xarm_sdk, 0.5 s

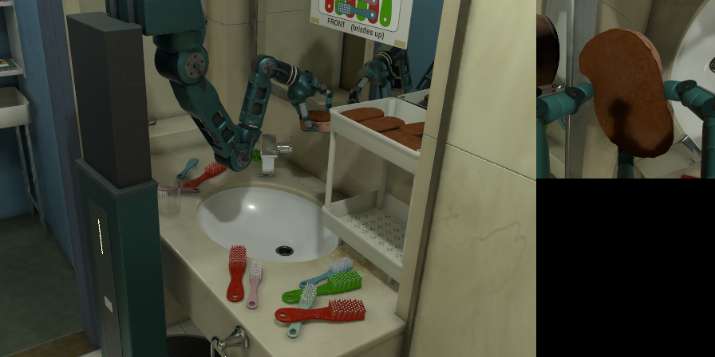R 530 -24 268, 47 -10 -88, -79 41 -47, 76, tips 0 -45 153, 42 24 153, -39 22 153. Base. Camera -634 -1216 855, 57 70 -43, 78 -63 3
arm.set_servo_cartesian([530.4, -23.7, 268.4, -152.1, 6.2, -114.1])
arm.set_gripper_position(437)
arm.move_thumb(0.0, -45.3, 152.6)
arm.move_index(42.0, 24.3, 152.8)
arm.move_middle(-38.9, 22.5, 152.6)
base.move(0.0, 0.0, 0.0)

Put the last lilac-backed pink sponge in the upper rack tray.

arm.set_servo_cartesian([518.8, -91.5, 286.5, -146.6, 6.5, -121.2])
arm.set_gripper_position(369)
arm.move_thumb(0.0, -42.3, 152.1)
arm.move_index(37.1, 21.3, 152.3)
arm.move_middle(-35.9, 20.7, 151.7)
